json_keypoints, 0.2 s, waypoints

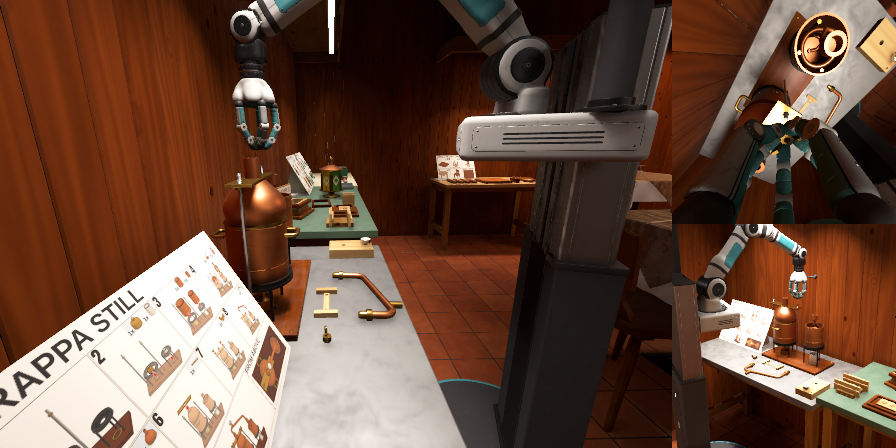R 642 161 420, 0 0 -100, -100 -1 0, 15, tips 0 -9 146, 11 -4 147, 11 15 147, -11 14 146, -11 -4 147. Base. Camera 189 844 425, 33 -91 -26, -94 -34 -2
{"arm": {"points": [642.1, 161.4, 540.3, 659.1, 161.7, 420.3, 624.2, 161.3, 420.4], "thumb": [0.0, -9.2, 145.8], "index": [11.3, -4.2, 146.6], "middle": [11.3, 15.1, 146.9], "ring": [-11.2, 14.4, 146.5], "little": [-11.0, -3.5, 147.1]}, "base": [0.0, 0.0, 0.000]}

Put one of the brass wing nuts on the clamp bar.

{"arm": {"points": [642.5, 161.1, 537.6, 652.1, 161.3, 417.5, 631.9, 161.1, 417.6], "thumb": [-1.0, 0.9, 139.8], "index": [-7.6, 0.1, 134.6], "middle": [-5.6, 1.0, 134.9], "ring": [5.6, 1.3, 134.5], "little": [7.1, 0.5, 136.1]}, "base": [0.0, 0.2, 0.000]}
